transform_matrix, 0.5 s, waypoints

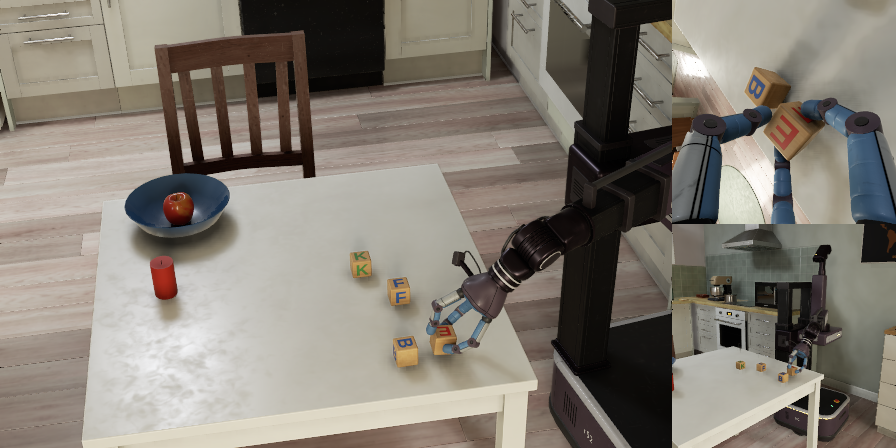R 233 -720 50, -9 -70 -71, 10 70 -71, 37, tips 0 -22 146, 26 12 146, -26 12 146. Camera 1657 -1276 1280, -82 21 -54, 28 96 -5
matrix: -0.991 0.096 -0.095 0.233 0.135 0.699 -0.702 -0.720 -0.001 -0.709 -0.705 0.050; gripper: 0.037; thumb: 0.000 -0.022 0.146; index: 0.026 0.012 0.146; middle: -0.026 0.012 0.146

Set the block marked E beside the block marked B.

matrix: -0.991 0.098 -0.093 0.232 0.135 0.743 -0.656 -0.721 0.005 -0.662 -0.749 0.040; gripper: 0.022; thumb: 0.000 -0.017 0.144; index: 0.016 0.008 0.143; middle: -0.016 0.006 0.142
